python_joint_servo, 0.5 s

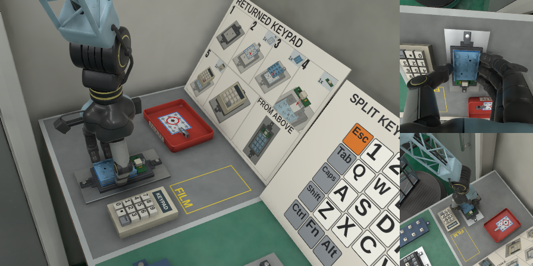R joints 20 35 24 121 -26 29 -40, 614 -1 44, 1 2 -100, 47 88 2, 54, tips 0 -41 176, 30 37 178, 0 37 178, -30 37 178. Torso joints 473. Camera 178 -491 661, 65 42 -64, 57 -82 5
arm.servo_j([0.353, 0.604, 0.413, 2.108, -0.455, 0.500, -0.691])
arm.gripper.move(0.054)
arm.move_thumb(0.000, -0.041, 0.176)
arm.move_index(0.030, 0.037, 0.178)
arm.move_middle(0.000, 0.037, 0.178)
arm.move_ring(-0.030, 0.037, 0.178)
torso.move(0.473)

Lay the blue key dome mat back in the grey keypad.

arm.servo_j([0.342, 0.620, 0.401, 2.106, -0.465, 0.486, -0.683])
arm.gripper.move(0.039)
arm.move_thumb(0.000, -0.035, 0.174)
arm.move_index(0.030, 0.033, 0.178)
arm.move_middle(0.000, 0.035, 0.177)
arm.move_ring(-0.030, 0.033, 0.178)
